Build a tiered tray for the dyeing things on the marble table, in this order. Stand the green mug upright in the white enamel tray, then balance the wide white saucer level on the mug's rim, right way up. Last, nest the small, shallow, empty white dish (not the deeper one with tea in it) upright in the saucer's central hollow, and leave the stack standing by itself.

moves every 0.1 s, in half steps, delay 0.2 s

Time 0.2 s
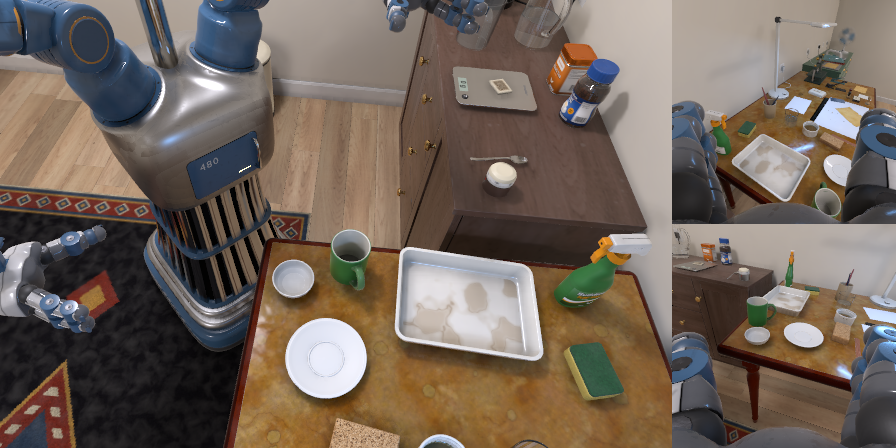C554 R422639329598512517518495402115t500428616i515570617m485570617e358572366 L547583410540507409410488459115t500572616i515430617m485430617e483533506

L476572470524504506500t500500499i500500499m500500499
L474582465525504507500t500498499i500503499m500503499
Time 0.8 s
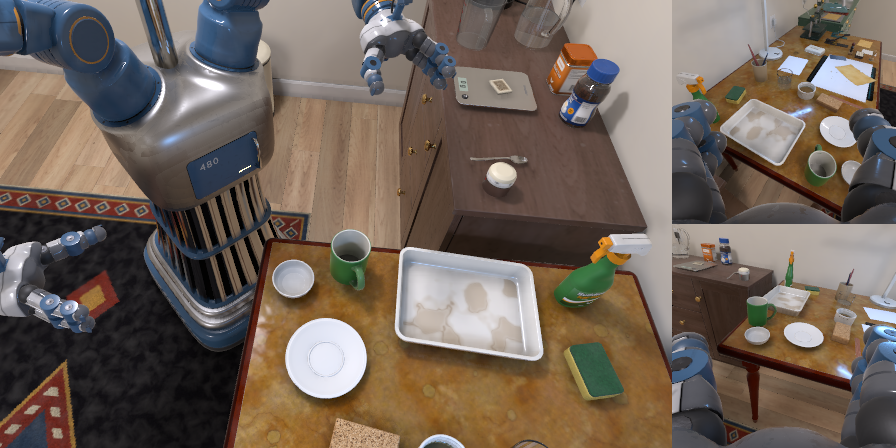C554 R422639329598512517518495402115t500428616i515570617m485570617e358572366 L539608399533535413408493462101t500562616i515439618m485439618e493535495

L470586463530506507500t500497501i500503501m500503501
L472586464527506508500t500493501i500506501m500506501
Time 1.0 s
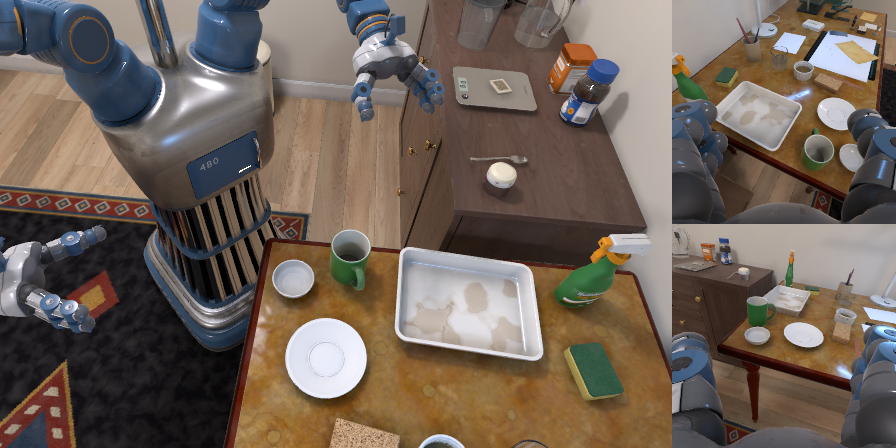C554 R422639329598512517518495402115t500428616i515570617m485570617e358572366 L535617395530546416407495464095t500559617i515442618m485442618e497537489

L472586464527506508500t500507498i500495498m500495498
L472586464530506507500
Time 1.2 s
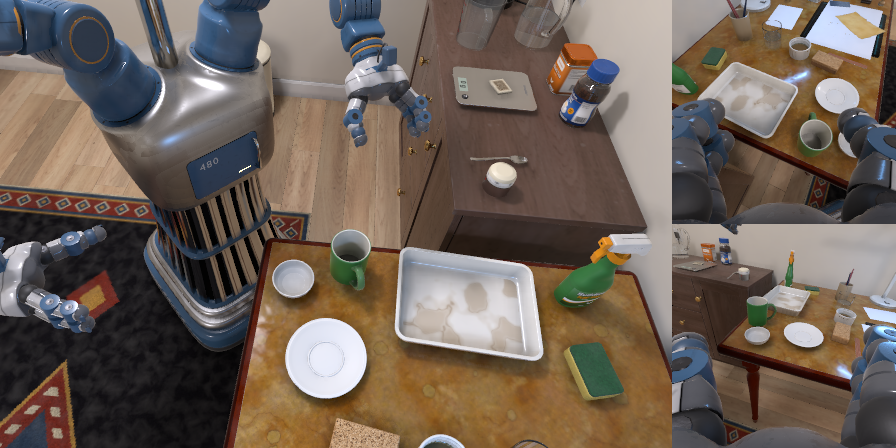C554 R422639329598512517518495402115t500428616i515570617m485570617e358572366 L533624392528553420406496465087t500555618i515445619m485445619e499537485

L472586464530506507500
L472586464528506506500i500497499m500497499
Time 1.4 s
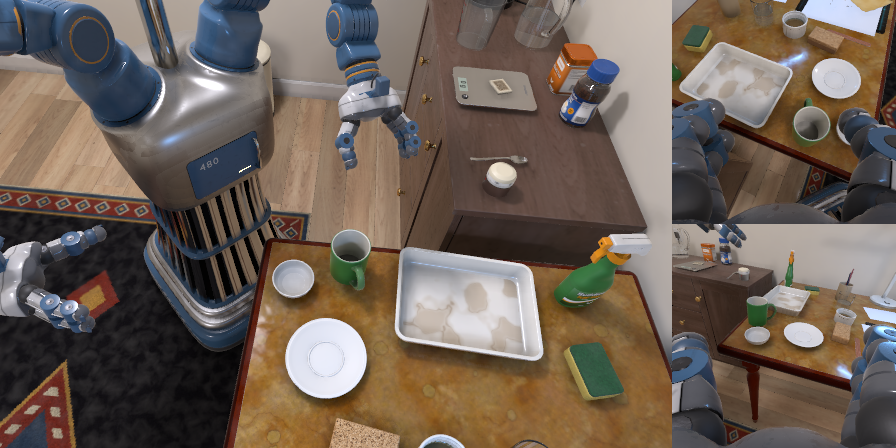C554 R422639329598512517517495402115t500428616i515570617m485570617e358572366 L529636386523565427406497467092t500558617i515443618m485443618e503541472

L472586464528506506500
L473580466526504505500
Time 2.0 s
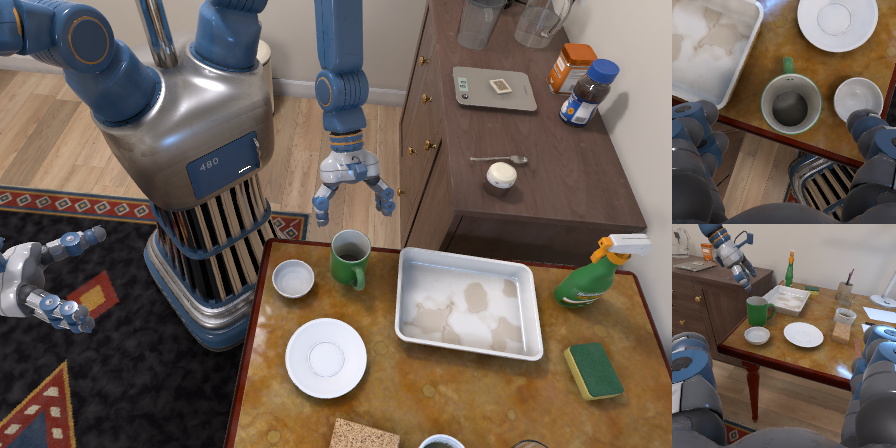C554 R422639328598512517517495402115t500428616i515570617m485570617e358572366 L521661375514584449404500473098t500561616i515441617m485441617e500552445

L495514498
hold
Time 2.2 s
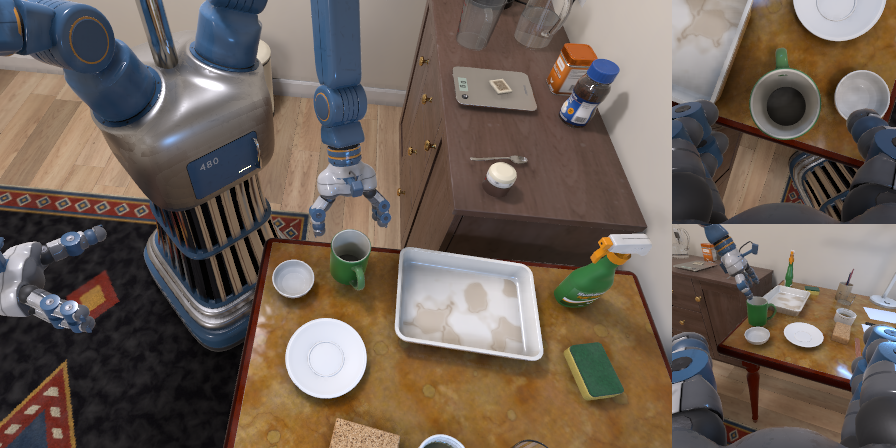C554 R422639328598512517518495402115t500428616i515570617m485570617e358572366 L520665374513587452403500474098t500561616i515441617m485441617e500554441

hold
L500504500
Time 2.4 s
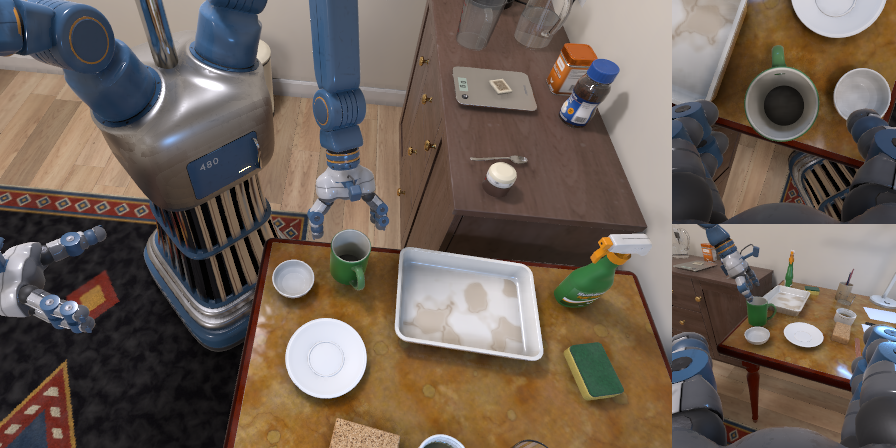C554 R422639329598512517518495402115t500428616i515570617m485570617e358572366 L520666374513587452404500474098t500561616i515441617m485441617e500554441

L502520495
L505538489t500497500i500504500m500504500
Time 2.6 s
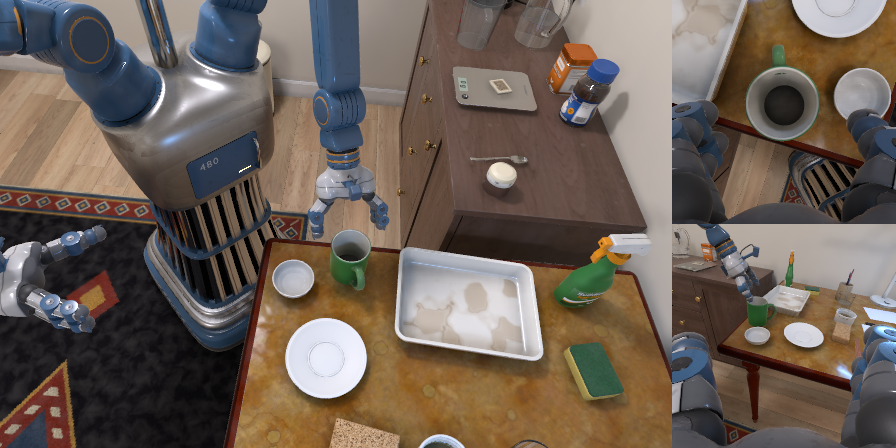C554 R422639329598512517518495402115t500428616i515570617m485570617e358572366 L520666374513587452404500474098t500561616i515441617m485441617e500555441

L505548485t500497501i500503501m500503501
L505550485t500488501i500510501m500510501
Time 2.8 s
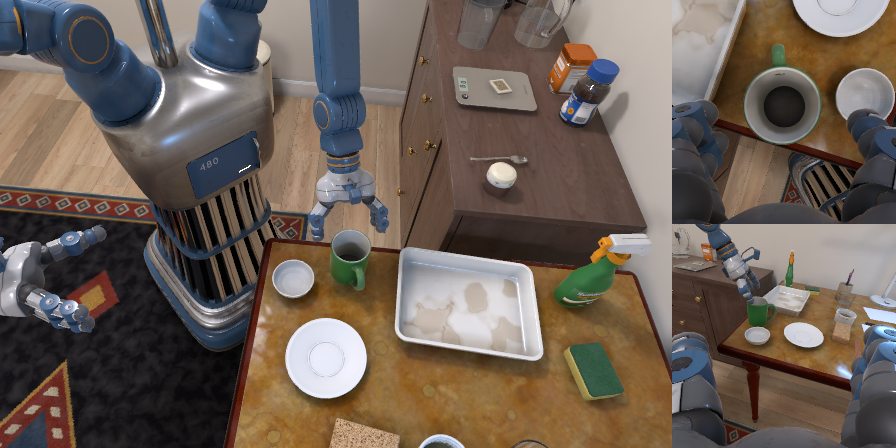C554 R422639329598512517518495402115t500428616i515570617m485570617e358572366 L520670373513587452404500474097t500561616i515441617m485441617e501558438

L504542486500500500500t500496500i500503500m500503500
L503532488t500492501i500507501m500507501
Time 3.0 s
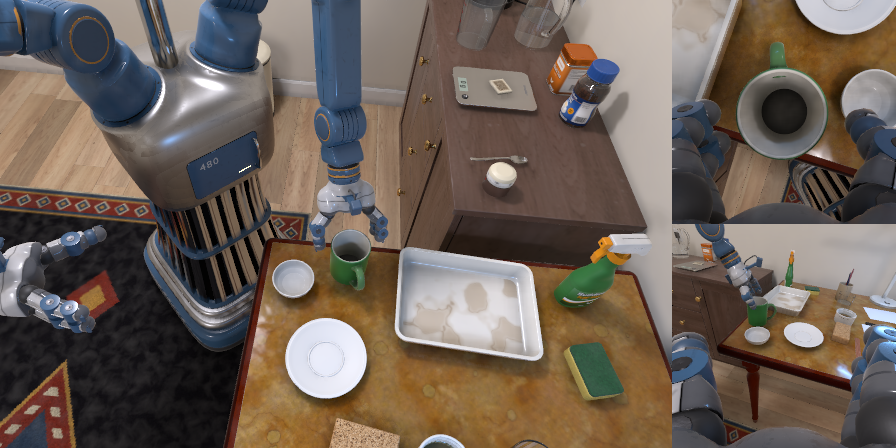C554 R422639328598512517518495402115t500428616i515570617m485570617e358572366 L521675371513587452404500474091t500558616i515444618m485444618e503562435

L502518495t500501500i500499500m500499500
hold
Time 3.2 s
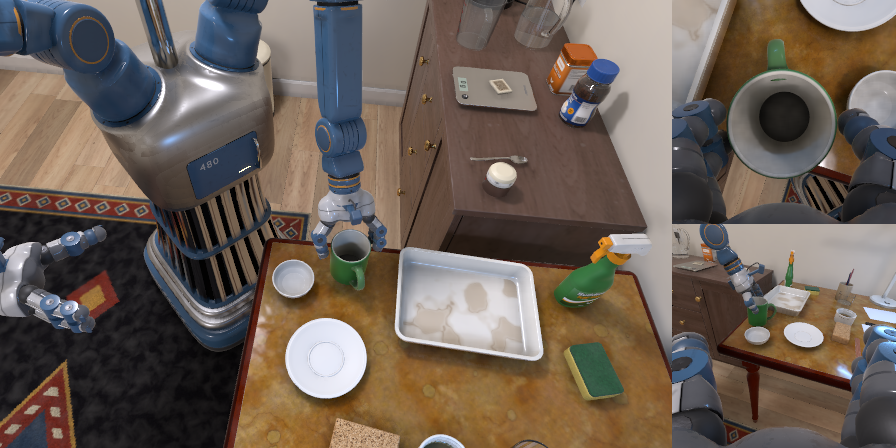C554 R422639329598512517518495402115t500428616i515570617m485570617e358572366 L521679369513587452403500474084t500554616i515447618m485447618e503565433

Lt500503499
Lt500499499i500501499m500501499
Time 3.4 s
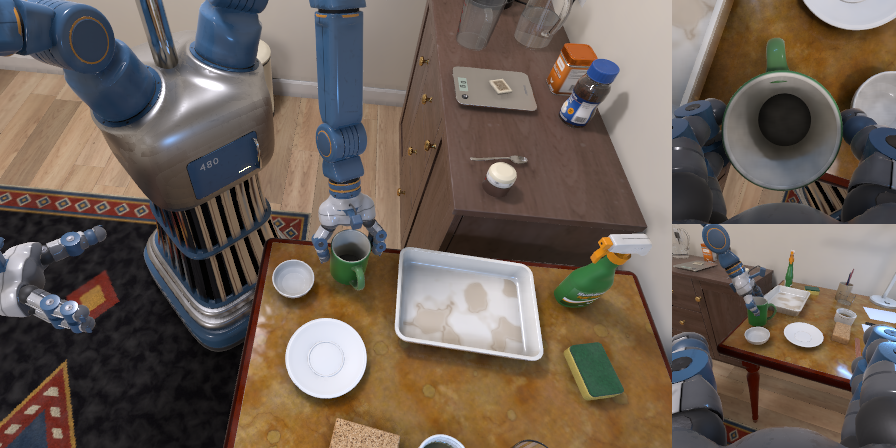C554 R422639328598512517518495402115t500428616i515570617m485570617e358572366 L521680369513587452404500474083t500553617i515448618m485448618e504566432

Lt500493499i500508499m500508499
Lt500489500i500511500m500511500
Lt500488500i500512500m500512500
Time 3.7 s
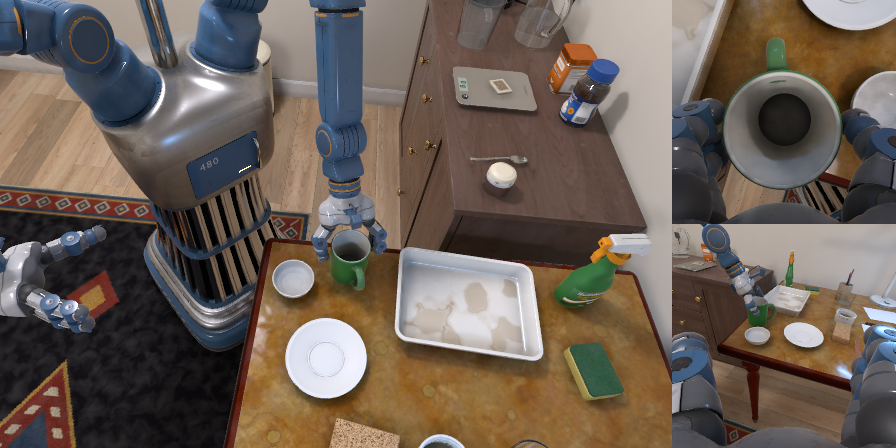C554 R422639329598512517518495402115t500428616i515570617m485570617e358572366 L521679369513587452403500474084t500554616i515447618m485447618e504566433

Lt500497500i500502500m500502500
Lt500489498i500508499m500509499
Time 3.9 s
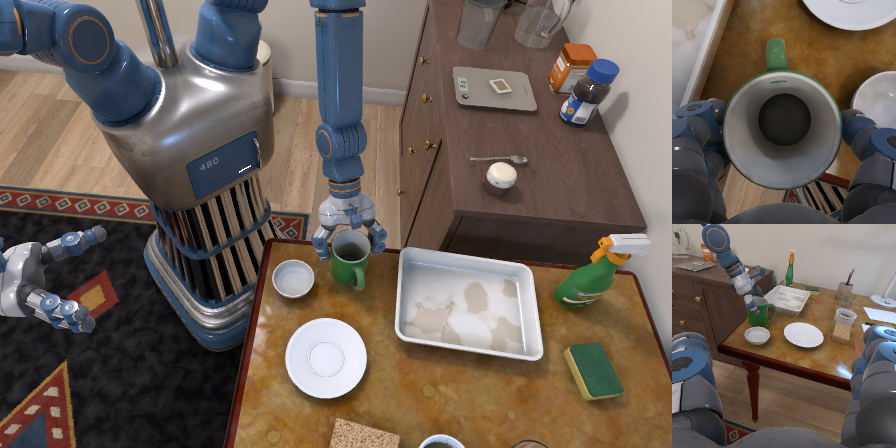C554 R422639329598512517518495402115t500428616i515570617m485570617e358572366 L522679369513587452404500474073t500548616i515453617m485452617e504566433

Lt500480496i500516498m500517498
Lt500475493i500520496m500521496
Lt500476494
Lt500474492i499522495m501524495
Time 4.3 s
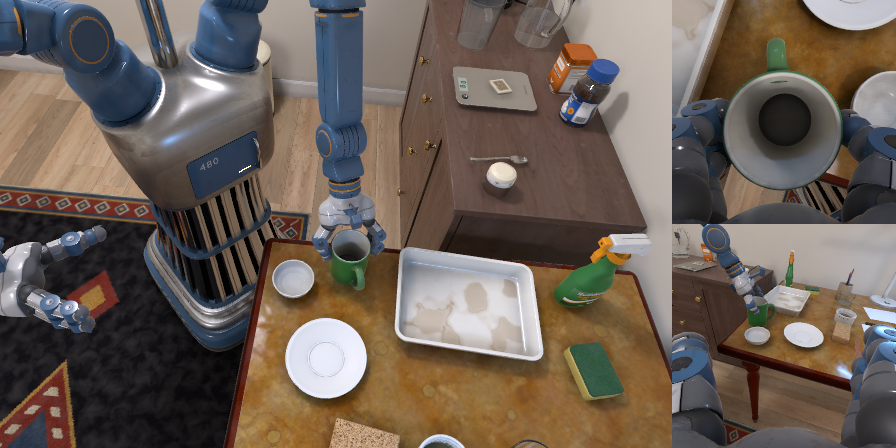C554 R422639328598512517518495402115t500428616i515570617m485570617e358572366 L521680369513587452403500474070t500546615i516454617m484453617e504566432

Lt500474493
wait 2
L503476499500498500500
L511450496500494500500
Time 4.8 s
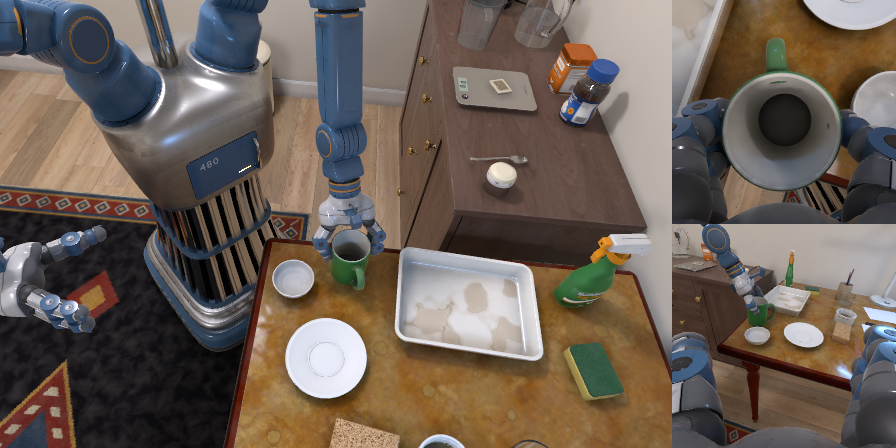C554 R422639328598512517518495402115t500428616i515570617m485570617e358572366 L521680369513587452403500474069t500546615i516454617m484453617e504566432

L534438487500492500500
L560438478500492500500
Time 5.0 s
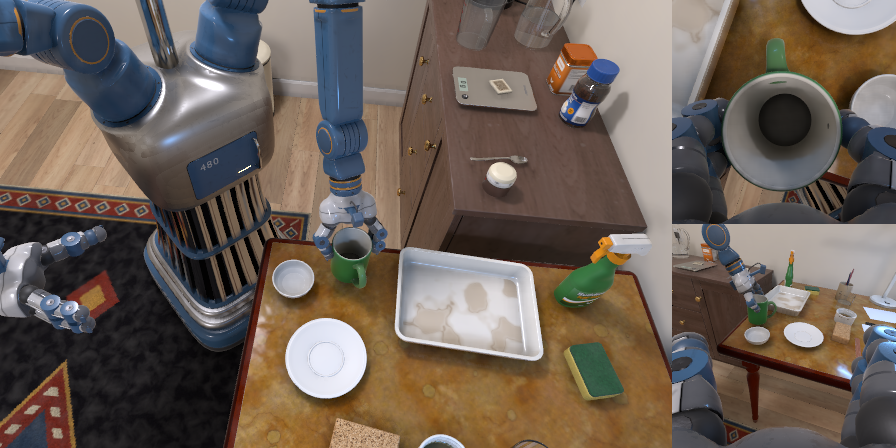C554 R422639328598512517518495402115t500428616i515570617m485570617e358572366 L523674369514587453404500472069t500546615i515454617m484453617e502562434

L582458473499490502500
L593482467499490502500
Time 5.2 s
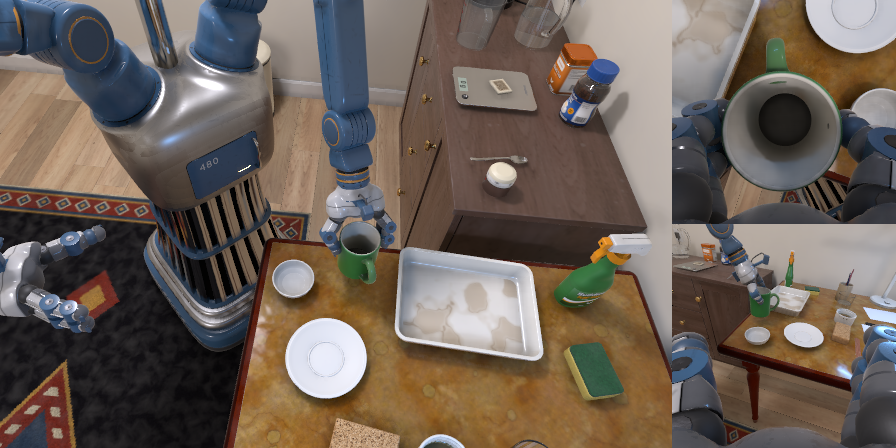C554 R422639329598512517518495402115t500428616i515570617m485570617e358572366 L529667366516587453405500469069t500546615i515454617m484453617e502560436

L597496464500490500500e540544494
L597498464501490498500
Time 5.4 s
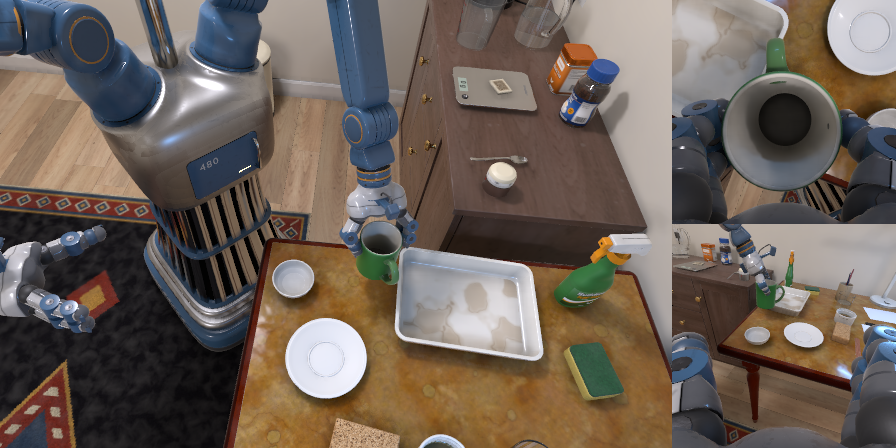C554 R422639329598512517518495402115t500428616i515570617m485570617e358572366 L539665363516587454406499465069t500546615i515454617m484453617e506563436

L591500468498490499500
L580502472498492499500
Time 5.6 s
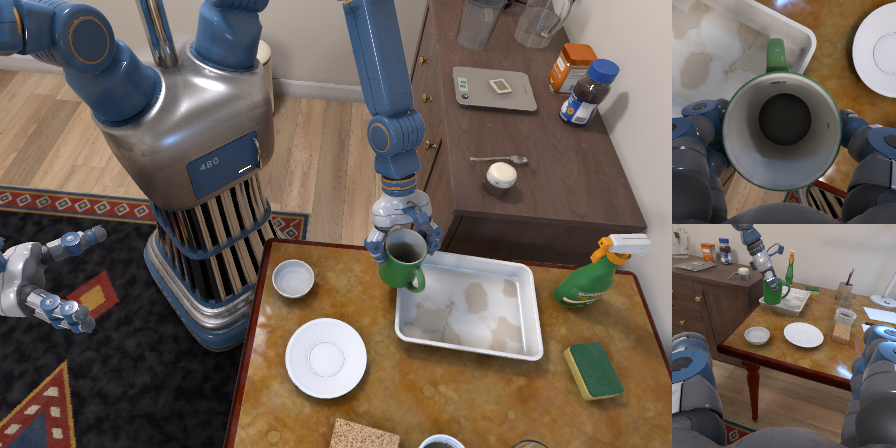C554 R422639328598512517518495402115t500428616i515570617m485570617e358572366 L548665359518587455407500462069t500546615i515454617m484453617e508566436

L564508478498494499500
L544512484498494499500
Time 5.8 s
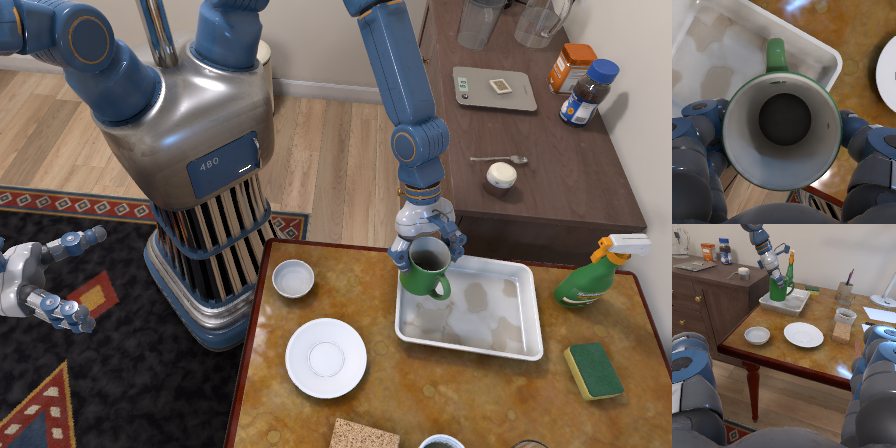C554 R422639328598512517518495402115t500428616i515570617m485570617e358572366 L560665355520587456409499458069t500546615i515454617m484454617e513576434

L523510493
L505502498
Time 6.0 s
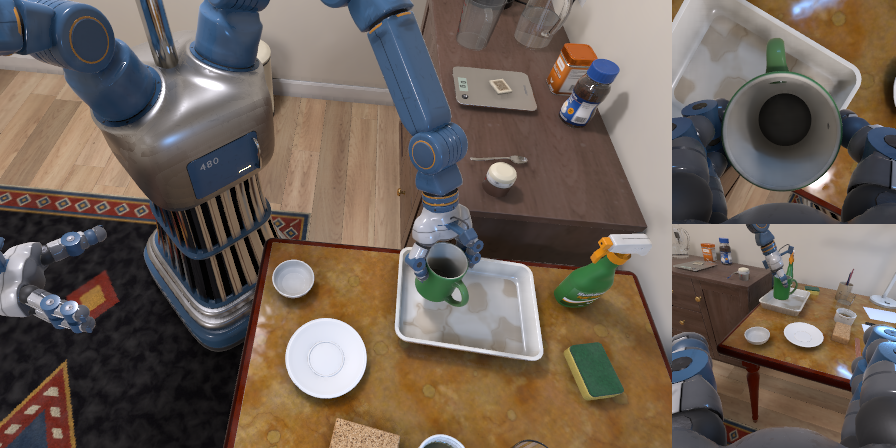C554 R422639328598512517518495402115t500428616i515570617m485570617e358572366 L565667353520587456410499456069t500546615i515454617m484453617e515581432

hold
hold
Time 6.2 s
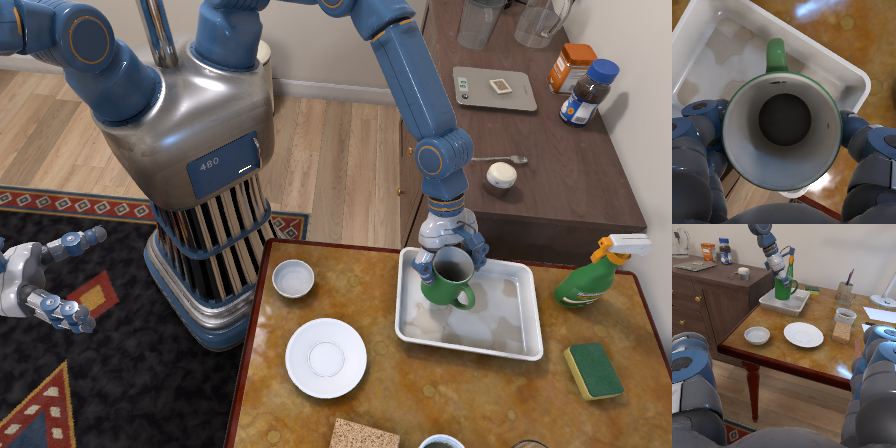C554 R422639328598512517518495402115t500428616i515570617m485570617e358572366 L566667353521587456410499456069t500546615i515454617m484454617e515582432

L500512500
L498528499
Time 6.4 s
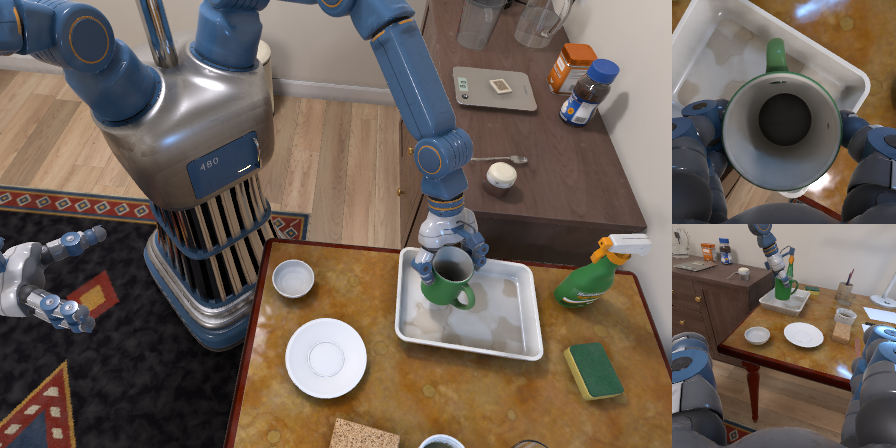C554 R422639328598512517518495402115t500428616i515570617m485570617e358572366 L566667353521587456410499456069t500546615i515454617m484454617e515582432

L497536501m503523495
L499534502
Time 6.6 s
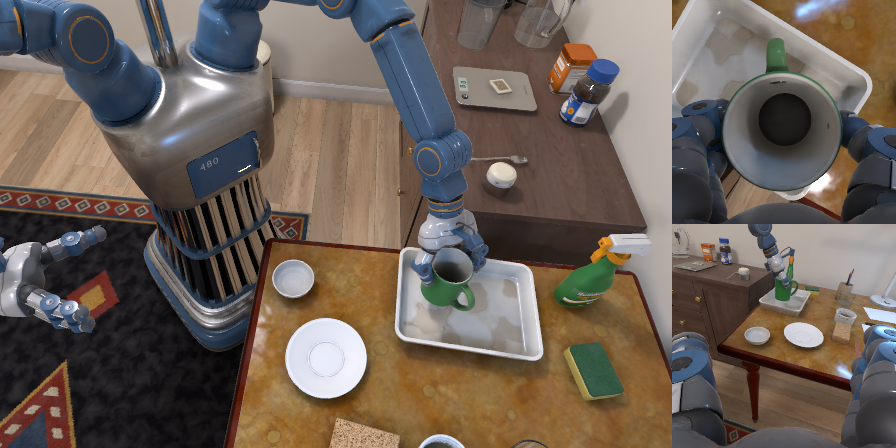C554 R422639328598512517518495402115t500428616i515570617m485570617e358572366 L566670353521587456410499456069t500546615i515454617m484454617e516584431

L499530502
L499526502
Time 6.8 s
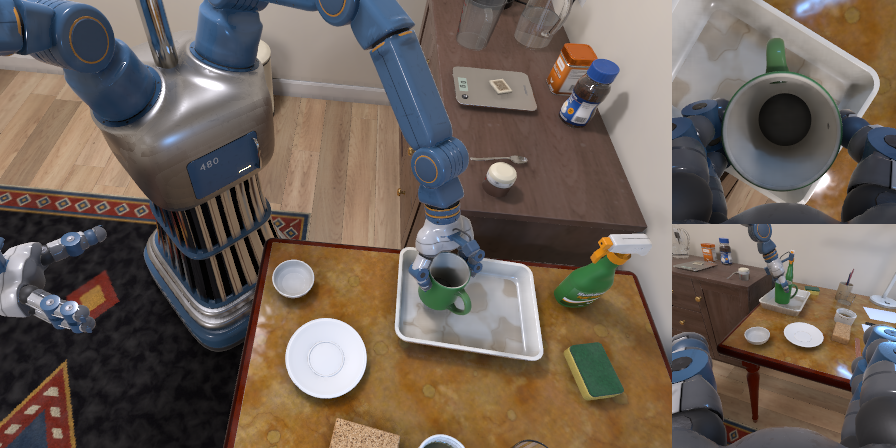C554 R422639328598512517518495402115t500428616i515570617m485570617e358572366 L566674353521587456410499456069t500546615i516454617m485453617e516586431

L500516500
L500512500t500480496i498517497m502518497
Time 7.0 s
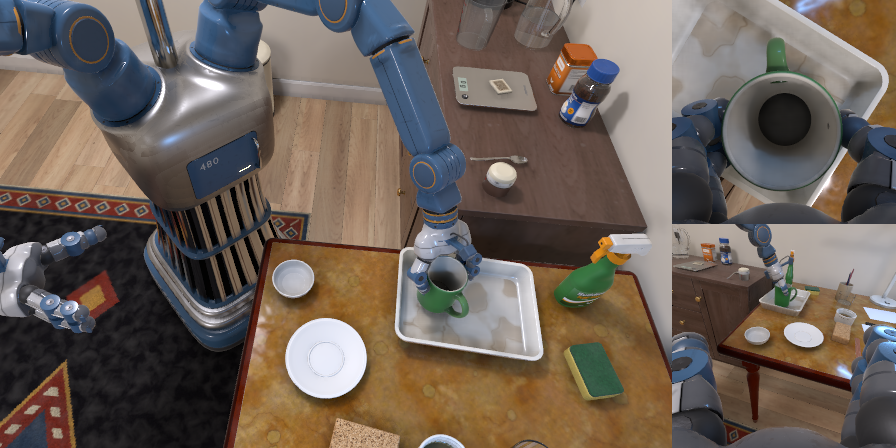C554 R422639328598512517518495402115t500428616i515570617m485570617e358572366 L566677353521587456410499456069t500546615i516454617m485453617e517588430

Lt500493500i499506500m501506500
Lt500501500i500499500m500499500
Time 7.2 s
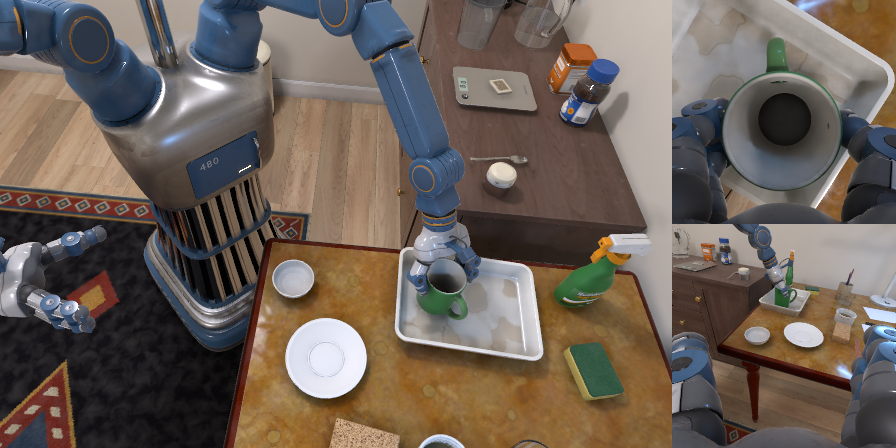C554 R422639328598512517518495402115t500428616i515570617m485570617e358572366 L566678353521587456410499456069t500546615i516454617m485453617e517590430

Lt500501500
Lt500501500i500498500m500498500
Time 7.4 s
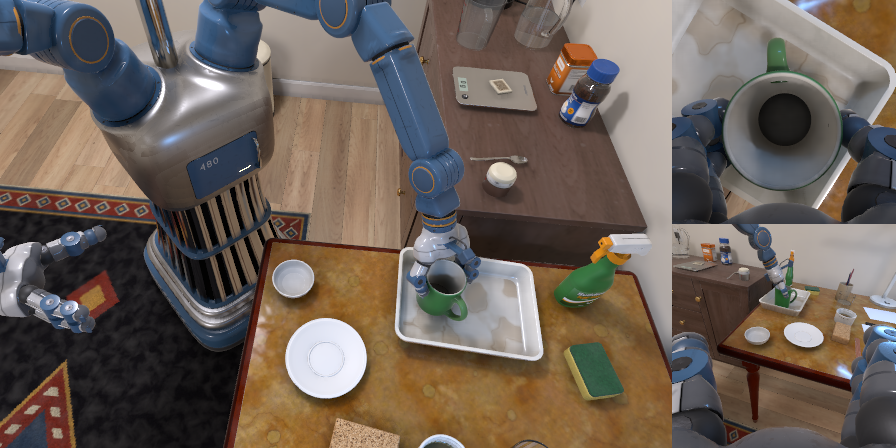C554 R422639328598512517518495402115t500428616i515570617m485570617e358572366 L566678353521587455410499456073t500548616i516453617m485452617e517590430

Lt500501500i500498500m500498500
Lt500506500i499494500m500494500
Lt500509500i499492500m500493500
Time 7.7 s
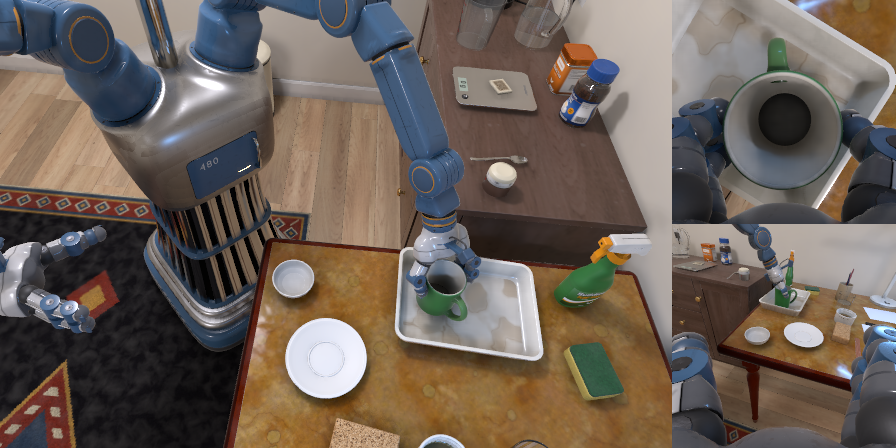C554 R422639328598512517518495402115t500428616i515570617m485570617e358572366 L566678353521587455410499456075t500549616i516452617m485451617e517590430

Li499495500m500495500
Lt500504500m500498500
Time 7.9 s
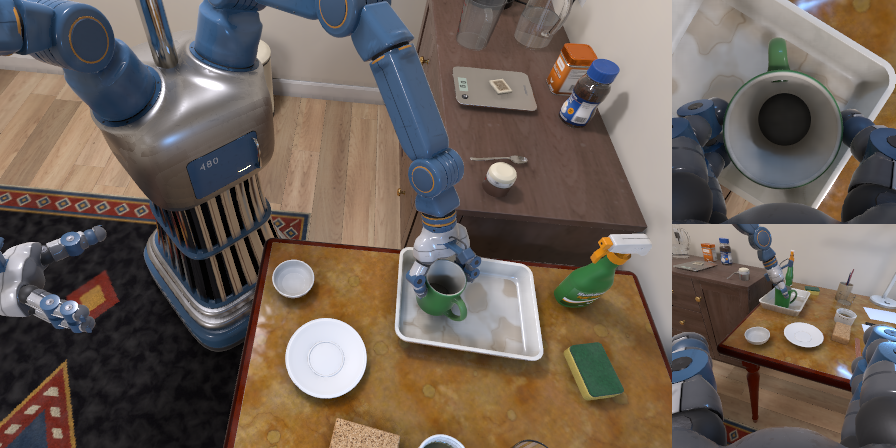C554 R422639329598512517518495402115t500428616i515570617m485570617e358572366 L566678353521587455410499456079t500551616i516450617m485449617e517590430

hold
Lt500499500
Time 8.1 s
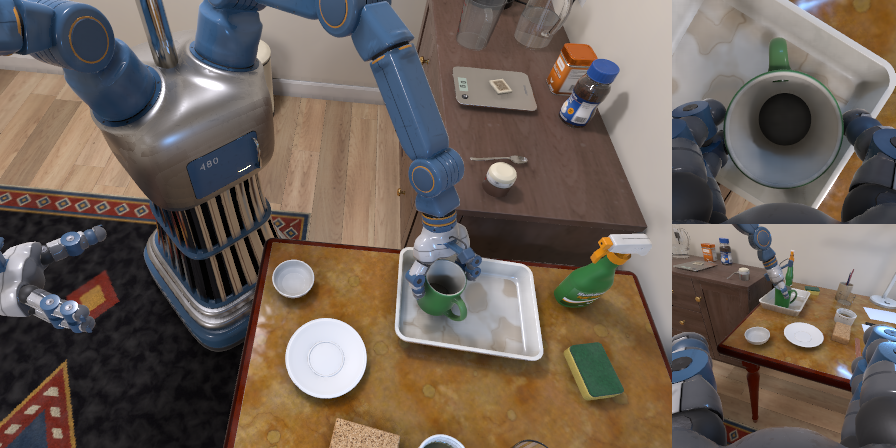C554 R422639329598512517518495402115t500428616i515570617m485570617e358572366 L566678353521587455410499456087t500556616i515446617m485446617e517589430

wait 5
L497502501
hold
hold
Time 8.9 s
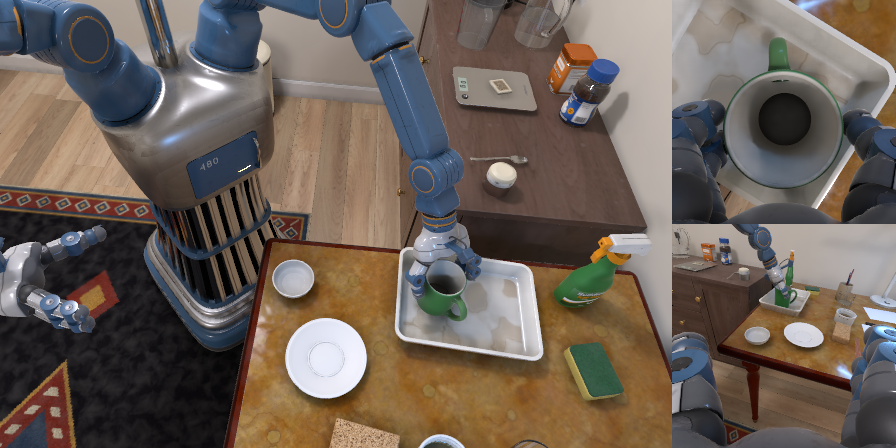C554 R422639329598512517518495402115t500428616i515570617m485570617e358572366 L565678353521587456410499456087t500556616i515446617m485446617e517589430

hold
R516512498508506506500t500504500i500495500m500495500 L498492504501498503500
R533522495519510513500t500511500i500489500m500489500 L497482507499496506500
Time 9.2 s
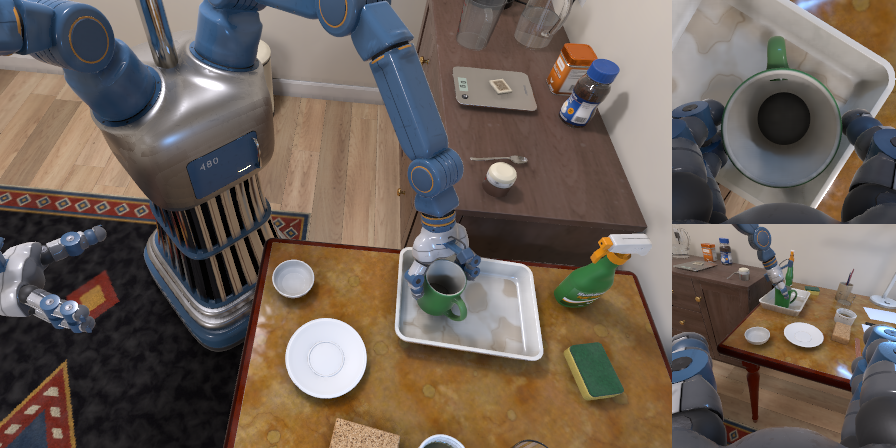C554 R422639329598512517518495402115t500428616i515570617m485570617e358572366 L565678353521587455410499456087t500556616i515446617m485446617e517589430

R540528494522512514500t500512500i500488500m500488500 L495472511498496510500
R543530493523514517500t500510499i500490499m500490499 L493466512498494514500
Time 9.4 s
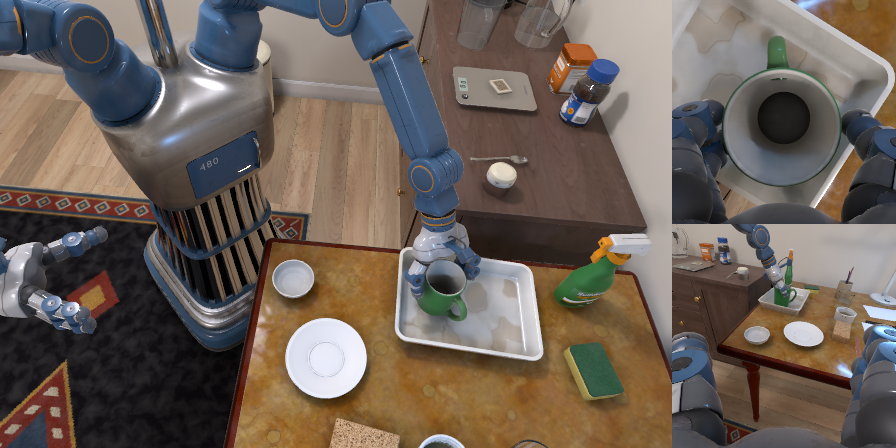C554 R424640328598514515516498401115t500429616i515570618m485570618e359572366 L565678353521587456410499456087t500556616i515446617m485446617e517589430

R545530492523516517500t500510499i500490499m500490499 L483462510499492517500
R545530492523516517500t500511500i500489500m500489500 L475462507499492517500t500497500i500503500m500503500
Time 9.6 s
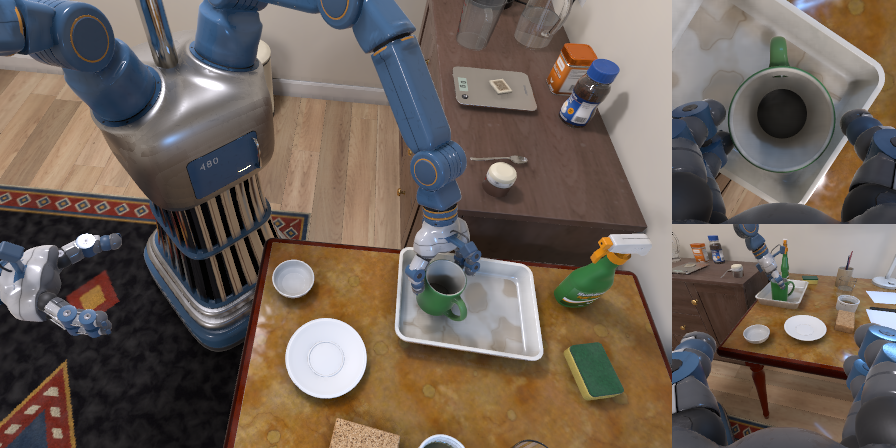C554 R429644327597519512510510401099t500438617i515560618m485560618e362571364 L565673354517588455412494453087t500556616i515446617m485446617e518584433

R544530493526514516500t500512500i500488500m500488500 L466470498499492517500t500491500i500508500m500508500
R543530493526514516500t500512500i500488500m500488500 L458480490496492518500t500487500i500512500m500512500
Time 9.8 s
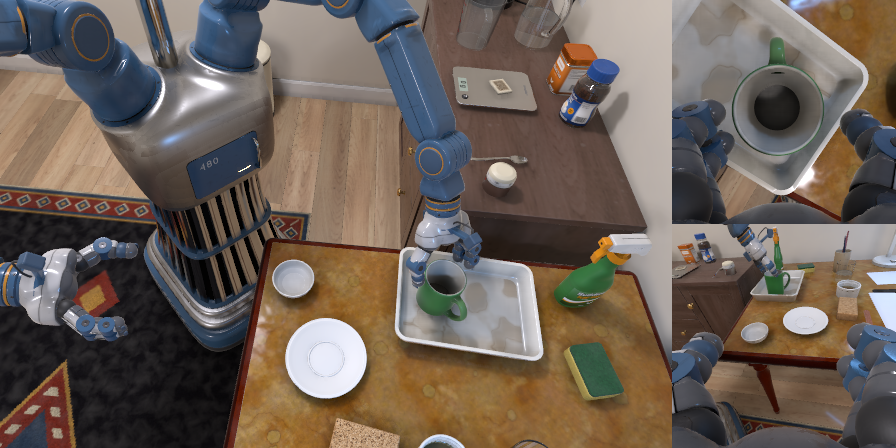C554 R435647326597524508503519402089t500443616i515555617m485555617e365571363 L562669355513589456414488451087t500556616i515446617m485446617e517581435

R543530491523516517500t500511500i500488500m500488500 L454492484496492518500t500488500i500512500m500512500
R545530492523516517500t500512500i500488500m500488500 L453500482499492517500t500488500i500512500m500512500
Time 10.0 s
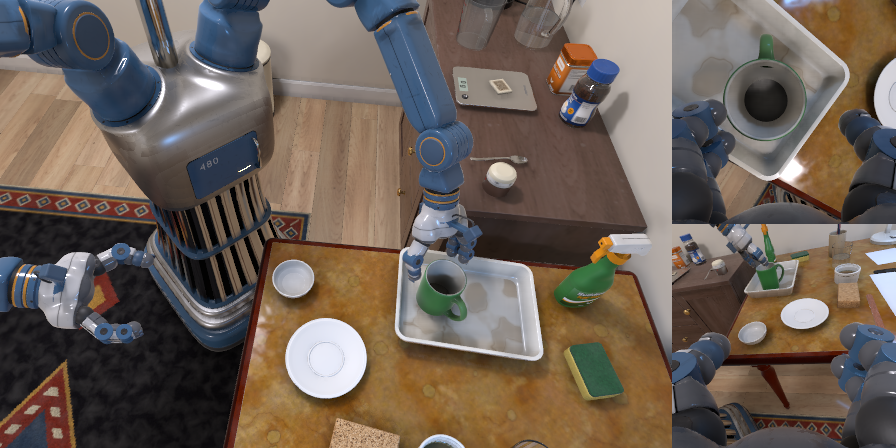C554 R438649326596528506498527404080t500448616i515550618m485550618e366571362 L560666355510589456416484449083t500553616i515448617m485448617e517580435

R545530492523514517500t500512500i500488500m500488500 L454502480499492517500t500488500i500512500m500512500
R543530491523514517500t500512500i500488500m500488500 L455502478498492519500t500488500i500512500m500512500
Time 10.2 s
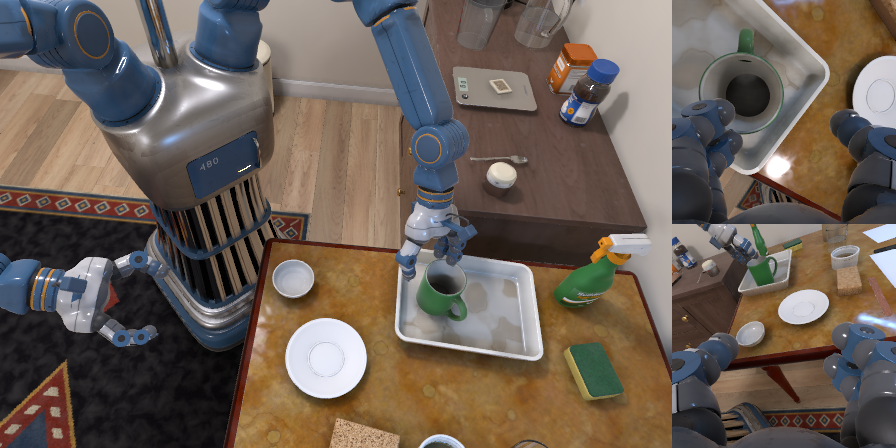C554 R443652324594534503491535407067t500454616i515544617m485544617e370571361 L555665354505589454419477446068t500546616i515455617m485455617e516578435

R544530493523516517500t500512500i500488500m500488500 L455504478498492519500t500488500i500512500m500512500
R545530492523516517500t500507498i500494499m500494499 L454504480497492516500t500497499i500502499m500502499
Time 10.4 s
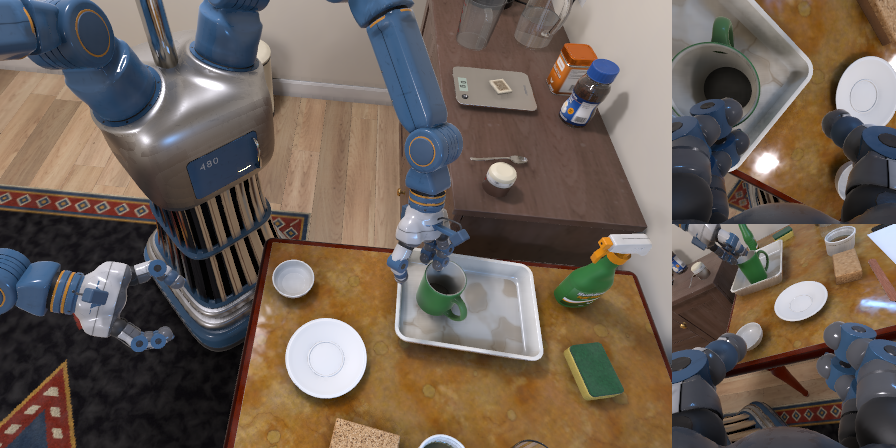C554 R450656323591541501481545413051t500462616i515536618m485536618e375572359 L548665351499589454423470443053t500538616i515463618m485462618e515579433

R543528491523514517500t500502500i500498500m500498500 L454502480497492516500t500490496i500509497m500509497
R545530492525514518500t500502499i500498499m500498499 L455502478497492516500t500496500i500504500m500504500
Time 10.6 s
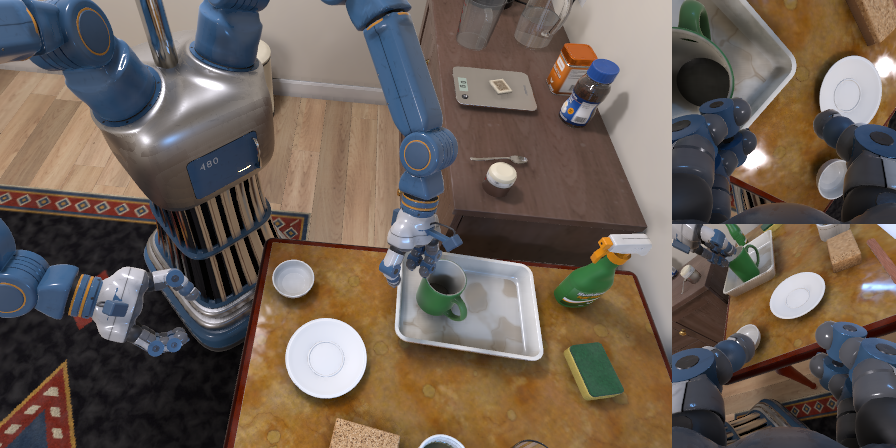C554 R455660322589546500473551419039t500469616i515530618m485530618e380573358 L543665348495588453428464441041t500532616i515469618m485468618e514579432

R545530492525514518500t500510496i500492497m500492497 L454504480497494516500t500495499i500505499m500505499
R545530492523514517500t500502500i500498500m500498500 L454508480498492519500t500489496i500509497m500509497
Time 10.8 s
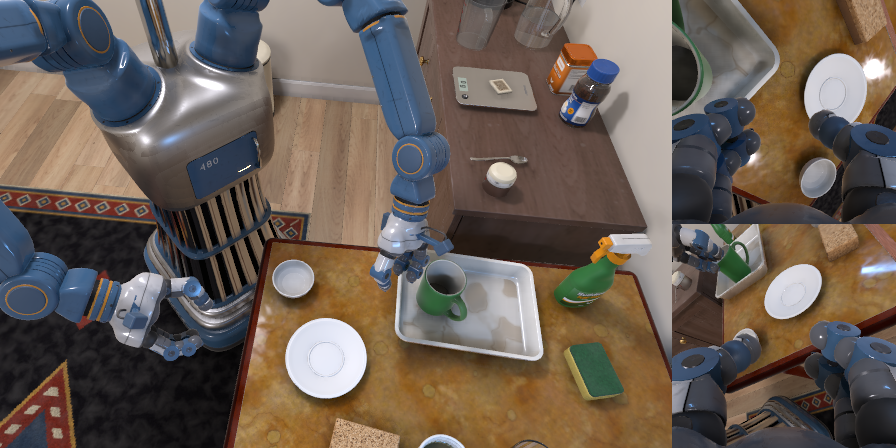C554 R460663321586552500466557425036t500470616i515529617m485529617e385574356 L538665346491587452432459439036t500529614i515471616m485471616e513579431

R544530493523516517500t500503499i500497499m500497499 L458518481498492519500t500500501i500502501m500502501
R545530492524516515500t500507497i500493498m500493498 L460526482497492516500t500497499i500503499m500503499
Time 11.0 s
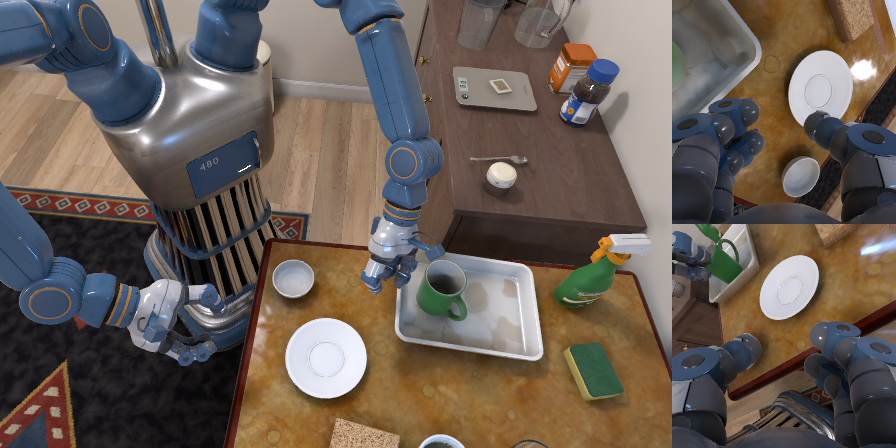C554 R464665320583556501460561431033t500472615i515527617m485527617e388574356 L534666344487586451435456438032t500527615i515473617m485473617e513579431

R545530492523514517500t500499501i500500501m500500501 L469534486497492516500t500505503i500498502m500497502
R544530493523514517500t500504499i500497499m500497499 L474542489498492519500i500498501m500499501
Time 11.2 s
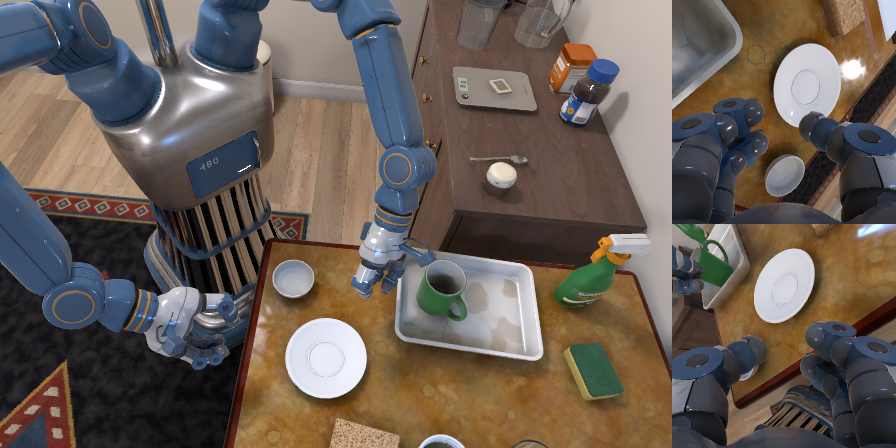C554 R469668319579561501452564440028t500475614i515525616m485525616e395575355 L529667342483585451440451436023t500522613i515477615m485477615e512581429

R545530492523516517500t500495503i500503502m500503502 L482544492497492516500
R543532491526516516500i500503501m500503501 L487542494498494514500m500499501
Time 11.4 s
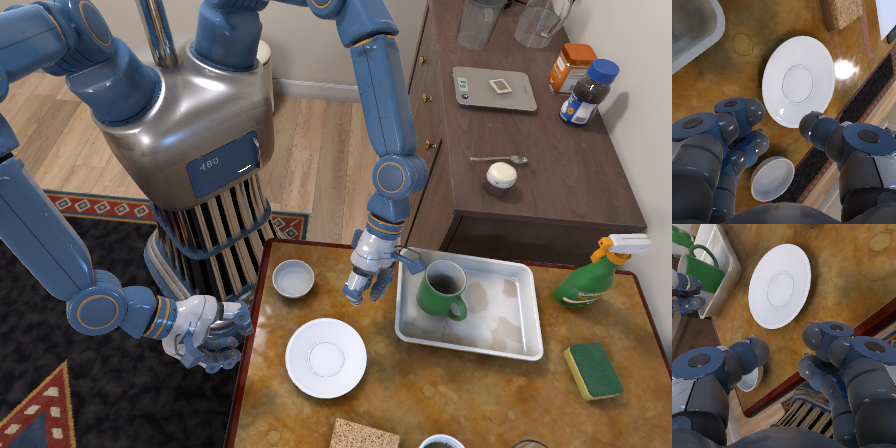C554 R475672318574567504443566451023t500477614i515523616m485523616e406578355 L525672340478583449447446435026t500524614i515476616m485476616e514587428

R541532492526516516500 L491538496499494513500
R541534492523514517500 L491534496497494512500
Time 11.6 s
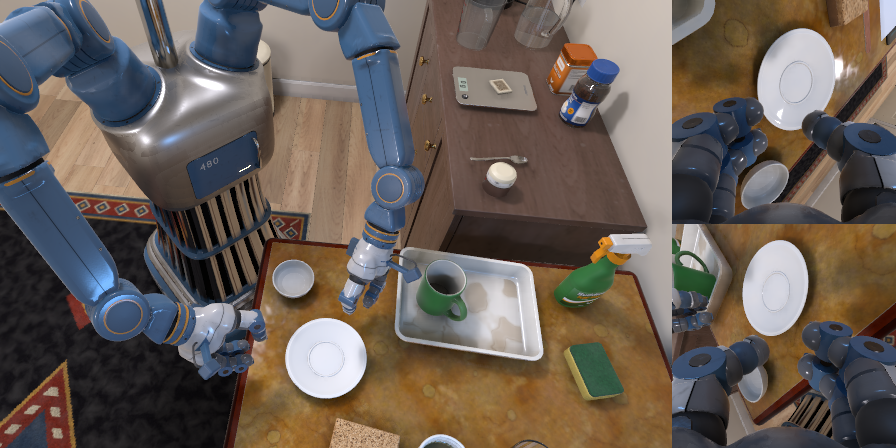C554 R481676317571571506437567461024t500476615i515523616m485523616e414581355 L523677339474581448453442434029t500526616i515475617m485475617e515591427

R536534494521512516500 L493528497498494510500
R526532496519512513500 L494524499499496508500
